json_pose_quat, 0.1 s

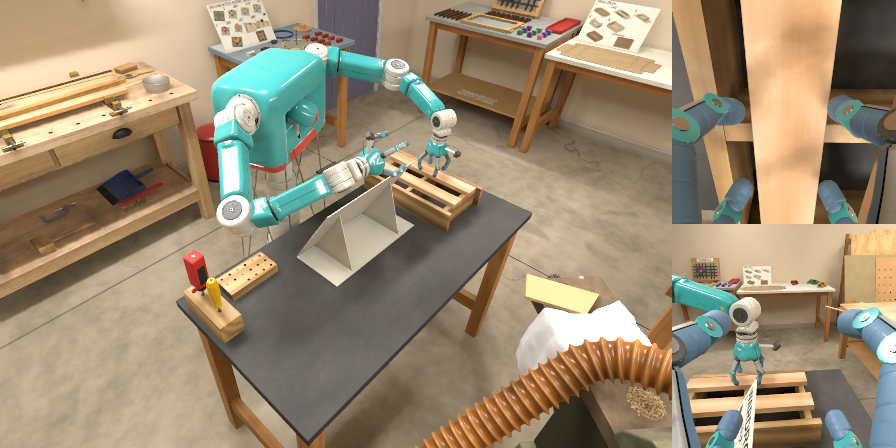R 501 -175 396, 43 90 0, 63 -30 -72, 93, tips 0 -53 123, 53 0 123, 0 53 123, -53 0 123. L 566 230 114, -5 4 -100, 40 -91 -6, 74, tips 0 45 122, 42 0 123, 0 -42 123, -45 0 123. Base. Camera 764 -1235 1033, -29 70 -65, 92 39 1
{"right": {"position": [0.501, -0.175, 0.396], "rotation": [0.580, -0.697, -0.114, -0.405], "gripper": 0.093, "thumb": [0.000, -0.053, 0.123], "index": [0.053, 0.000, 0.123], "middle": [0.000, 0.053, 0.123], "ring": [-0.053, 0.000, 0.123]}, "left": {"position": [0.566, 0.230, 0.114], "rotation": [0.025, -0.978, -0.207, 0.019], "gripper": 0.074, "thumb": [0.000, 0.045, 0.122], "index": [0.042, 0.000, 0.123], "middle": [0.000, -0.042, 0.123], "ring": [-0.045, 0.000, 0.123]}, "base": [0.000, 0.000, 0.000]}

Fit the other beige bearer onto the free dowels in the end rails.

{"right": {"rotation": [0.581, -0.697, -0.114, -0.405]}, "left": {"position": [0.564, 0.264, 0.138], "rotation": [0.023, -0.969, -0.244, 0.016], "gripper": 0.093, "thumb": [0.000, 0.053, 0.122], "index": [0.053, 0.000, 0.123], "middle": [0.000, -0.053, 0.123], "ring": [-0.053, 0.000, 0.123]}}
